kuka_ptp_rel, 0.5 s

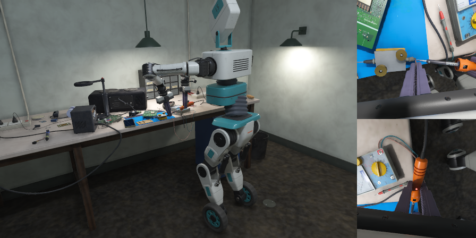R joints 96 1 -110 92 -85 68 -155, 390 64 77, 2 3 -100, -90 44 0, 21. L joints 91 49 -115 102 98 -58 -143, 429 191 34, -5 -24 -97, -20 -95 25, 3. Torso joints 347. Base. Camera -920 1299 566, 71 -63 -31, -67 -74 -4

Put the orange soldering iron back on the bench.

R: PTP_REL {A1 -0.72, A2 -0.39, A3 -0.43, A4 -0.75, A5 -0.47, A6 -0.41, A7 -0.18}
R: GRIP(0.4)
L: GRIP(0.0)
